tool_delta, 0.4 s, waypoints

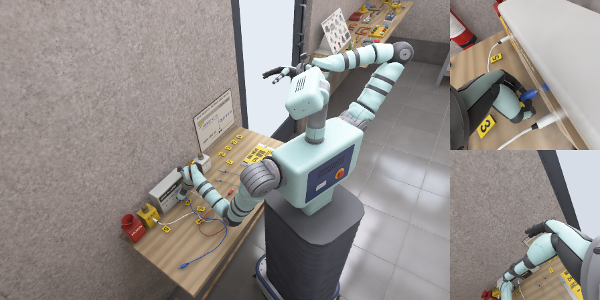R 117 595 1061, -92 23 -32, -29 16 94, 81, tips 13 -10 103, 18 89 104, 3 90 105. L -353 1152 923, -12 88 46, 51 -34 79, 5, tips 15 -26 90, 15 -49 92, 5 -38 54. Base. Camera 1186, -8 67 73, 99 11 0

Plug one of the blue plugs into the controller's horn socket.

R500500500500500500500 L501500501500500500495t501494498i501506497m500500500 B500500500
